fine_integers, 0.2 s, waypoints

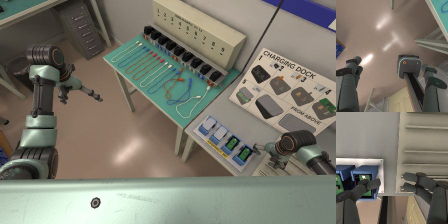R 285 -442 878, -1 -2 -100, -66 -75 2, 43, tips 0 -31 130, 12 29 131, -12 29 131. L 506 360 1050, 0 0 -100, 0 -100 0, 126, tips 0 75 145, 12 -74 147, -12 -74 147. Base. Camera 117 -1 1645, 47 -1 -88, -1 -100 0
28460,-44249,87827,29182,-10966,-68,4310,0,-3075,12987,1151,2942,13064,-1151,2947,13067,50550,35975,104985,31405,-3,-38,12610,0,7514,14544,1152,-7408,14653,-1151,-7408,14653,0,0,0

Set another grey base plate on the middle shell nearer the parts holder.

21957,-52900,87624,29402,-10610,-126,4287,0,-3068,12989,1152,2821,13051,-1151,2826,13055,50555,35946,104996,31399,-5,-33,12610,0,7516,14543,1151,-7410,14652,-1152,-7410,14652,45,81,4
